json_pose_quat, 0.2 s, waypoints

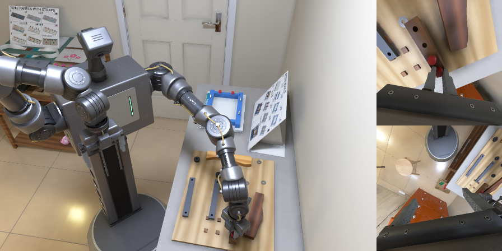R 365 -131 494, 0 0 -100, 0 100 0, 110. L 657 210 72, 0 0 -100, 100 6 0, 16. Base. Camera 1115 -321 1282, -61 42 -67, 58 82 -1
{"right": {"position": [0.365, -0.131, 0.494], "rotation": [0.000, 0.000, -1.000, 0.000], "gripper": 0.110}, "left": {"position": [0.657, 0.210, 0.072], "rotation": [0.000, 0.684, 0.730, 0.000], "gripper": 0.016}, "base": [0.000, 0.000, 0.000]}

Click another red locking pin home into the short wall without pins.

{"right": {"position": [0.364, -0.131, 0.494]}, "left": {"position": [0.657, 0.210, 0.076], "gripper": 0.008}}
